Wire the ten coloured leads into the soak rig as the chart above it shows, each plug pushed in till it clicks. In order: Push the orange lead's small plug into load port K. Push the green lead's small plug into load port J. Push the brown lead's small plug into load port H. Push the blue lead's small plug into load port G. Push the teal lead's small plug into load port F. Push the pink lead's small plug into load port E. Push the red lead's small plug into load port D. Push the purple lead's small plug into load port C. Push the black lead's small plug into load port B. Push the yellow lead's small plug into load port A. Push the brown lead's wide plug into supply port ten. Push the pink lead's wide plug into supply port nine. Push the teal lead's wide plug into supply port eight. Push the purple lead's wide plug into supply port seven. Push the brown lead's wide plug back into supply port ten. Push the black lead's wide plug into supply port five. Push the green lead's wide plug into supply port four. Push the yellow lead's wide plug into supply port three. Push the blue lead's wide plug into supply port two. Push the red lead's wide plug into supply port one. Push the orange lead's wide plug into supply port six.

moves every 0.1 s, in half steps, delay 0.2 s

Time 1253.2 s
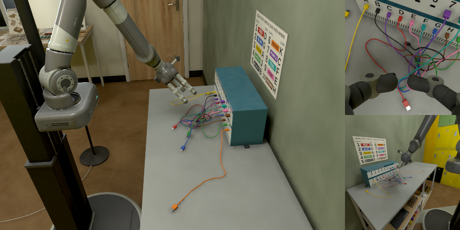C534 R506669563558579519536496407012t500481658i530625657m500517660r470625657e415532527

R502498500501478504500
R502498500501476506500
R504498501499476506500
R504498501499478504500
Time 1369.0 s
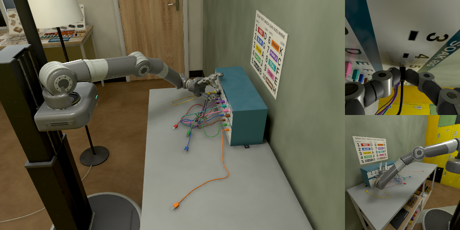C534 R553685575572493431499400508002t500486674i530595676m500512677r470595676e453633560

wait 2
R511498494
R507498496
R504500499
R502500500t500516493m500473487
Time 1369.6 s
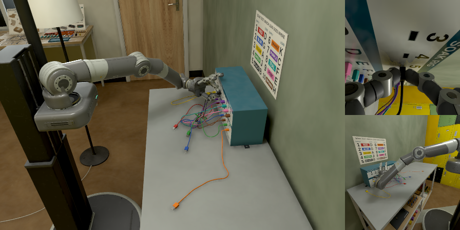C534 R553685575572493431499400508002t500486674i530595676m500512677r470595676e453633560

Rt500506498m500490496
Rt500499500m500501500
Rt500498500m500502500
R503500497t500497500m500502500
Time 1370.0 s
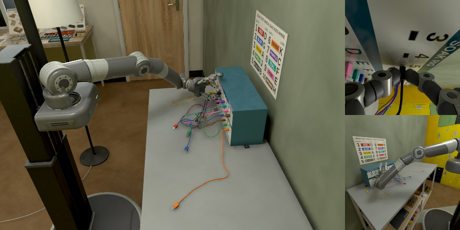C534 R553685575572493430499400508004t500485675i530595676m500513678r470595676e453633560

Rt500496500m500503500
Rt500494500i500514492m500506500r500514493
Ri500519489m500505500r500520489
Rt500497501i500523486r500522486
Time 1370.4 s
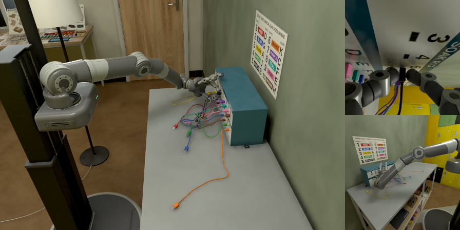C534 R553686575572493431499400508011t500482675i530595676m500516678r470595676e453633560

Ri500517488r500515489
Ri500510492r500510492
Ri500505495r500506495
R498500500i500503497r500504497
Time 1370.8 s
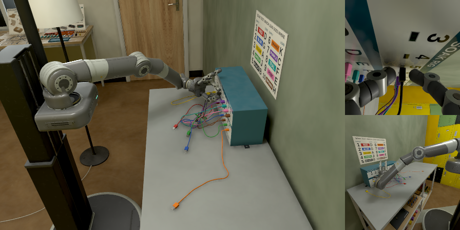C534 R553686575572493431499400508019t500478676i530620661m500520678r470619661e453633560

R491500498
R484500493r500501499
R483498489
R485498489
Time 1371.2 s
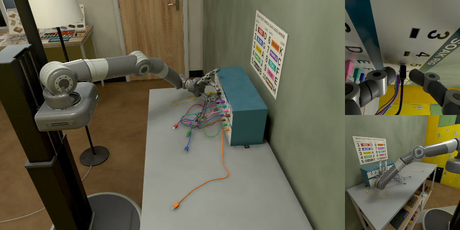C534 R552686575572493431499400508019t500478676i530624657m500520678r470625657e453632560

R490498494
hold
hold
R500500498
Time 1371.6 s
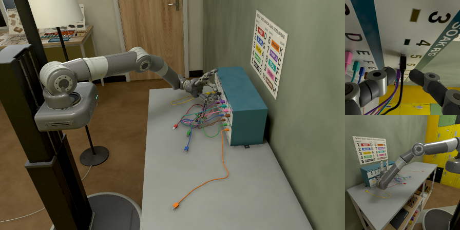C534 R549685573572493431498400508019t500478676i530624657m500520678r470625657e455627560

hold
Rt500504500m500496500
R502500500t500505500
Rt500505500m500496500
Rt500505500m500496500
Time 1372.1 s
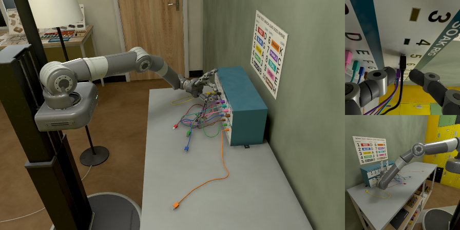C534 R549685573572493431499400508018t500478676i530624657m500520678r470625657e455627560

Rt500505500m500496500
R504498499t500505500m500496500
R506498499t500505500m500495500
R508498498t500499500m500499500
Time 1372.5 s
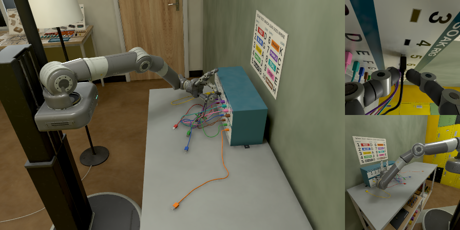C534 R549685573572493431499400508007t500484676i530624657m500514678r470625657e455627560

R510498498t500504498i500499501m500493497r500498502
R513498495t500509495i500495505m500486493r500493506
R513498495t500514494i500493506m500481491
R514498497i500492506r500492506
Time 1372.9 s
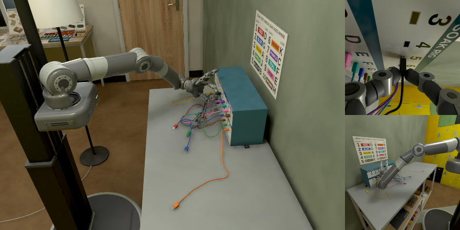C534 R550685573572493430499400508004t500485676i530624657m500513678r470624657e455628560

R516498497i500492506r500492506
Ri500492506r500492506
Ri500492505r500492505
Ri500492505r500492505
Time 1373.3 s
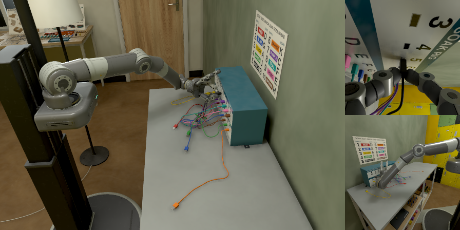C534 R551685573572494430499400508003t500486675i530615664m500512677r470615665e455629559

Ri500492505r500492505
Rt500515493i500492505m500477489r500492505
R509498496t500519491i500492504m500472485r500493504
R511498496t500520491i500495502m500471485
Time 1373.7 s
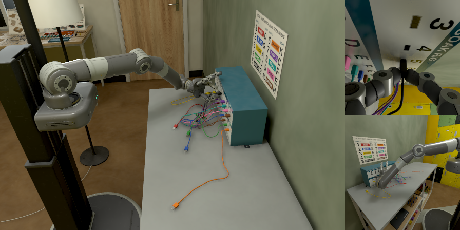C534 R551685573572494431499400508003t500486675i530606671m500512677r470605671e455629559

R513498495i500496501
R513496495i500496501r500498501
R515496495
R517496492
